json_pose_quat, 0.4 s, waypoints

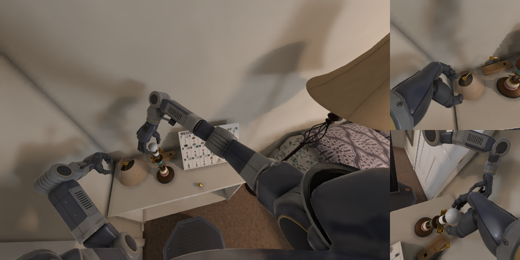R 491 107 378, 0 0 -100, -58 81 0, 51, tips 15 14 124, 24 79 125, 6 80 125, -10 41 66, -21 39 59. L 462 328 323, 4 -20 -98, -99 -17 0, 44, tips 15 -17 124, 24 -76 126, 6 -77 126, -10 -40 66, -21 -39 59. Base. Camera 109 -16 921, 62 -15 -77, -23 -97 0
{"right": {"position": [0.491, 0.107, 0.378], "rotation": [0.001, 0.305, -0.952, 0.002], "gripper": 0.051, "thumb": [0.015, 0.014, 0.124], "index": [0.024, 0.079, 0.125], "middle": [0.006, 0.080, 0.125], "ring": [-0.010, 0.041, 0.066], "little": [-0.021, 0.039, 0.059]}, "left": {"position": [0.462, 0.328, 0.323], "rotation": [0.067, 0.761, -0.640, 0.080], "gripper": 0.044, "thumb": [0.015, -0.017, 0.124], "index": [0.024, -0.076, 0.126], "middle": [0.006, -0.077, 0.126], "ring": [-0.010, -0.040, 0.066], "little": [-0.021, -0.039, 0.059]}, "base": [0.000, 0.000, 0.000]}

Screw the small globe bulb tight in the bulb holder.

{"right": {"position": [0.491, 0.108, 0.378], "gripper": 0.026, "thumb": [0.015, 0.023, 0.124], "index": [0.023, 0.070, 0.126], "middle": [0.006, 0.071, 0.125], "ring": [-0.010, 0.041, 0.065], "little": [-0.021, 0.040, 0.059]}, "left": {"thumb": [0.014, -0.017, 0.124], "index": [0.024, -0.076, 0.125], "middle": [0.006, -0.076, 0.126], "little": [-0.021, -0.040, 0.059]}}
